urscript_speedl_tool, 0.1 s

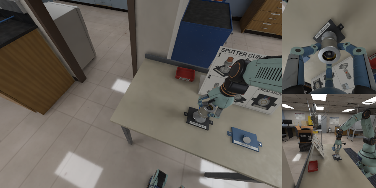R 335 513 259, 0 100 0, 9 0 100, 49, tips 0 -32 146, 28 17 146, -28 16 146. Base. Camera 638, 0 83 56, 100 0 0

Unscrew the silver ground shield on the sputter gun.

speedl(in_tool([0.000, 0.000, 0.000, 0.02, 0.00, -2.22]), a=5)
rq_move(194)
set_thumb([0.000, 0.000, 0.000])
set_index([0.000, 0.000, 0.000])
set_middle([0.000, 0.000, 0.000])
set_base([0.000, 0.000, 0.00])
